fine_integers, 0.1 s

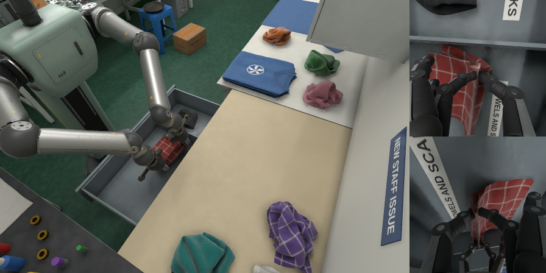R 570 -85 703, -12 31 -94, -99 0 12, 0, tips 0 -10 144, 23 86 142, 0 7 145, -23 88 141. L 578 76 703, -13 25 -96, 99 -1 -14, 0, tips 0 10 144, 23 -78 145, 0 -7 145, -23 -77 145. Base. Camera 1016 -389 1592, -32 49 -81, 87 49 -4
56950,-8473,70338,-20810,21147,4685,0,0,-984,14372,2303,8578,14210,0,711,14462,-2303,8790,14073,57781,7592,70270,-20503,-20049,-1179,0,0,969,14362,2303,-7762,14516,0,-663,14460,-2303,-7720,14534,0,0,0

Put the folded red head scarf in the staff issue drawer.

57876,-8922,69334,-20700,21142,4312,0,0,1077,13270,2303,8821,14024,0,-2205,12653,-2303,8801,14019,58740,8210,69274,-20543,-20116,-1341,0,0,-1079,13188,2303,-7753,14523,0,2353,12561,-2303,-7655,14579,-4,4,-3
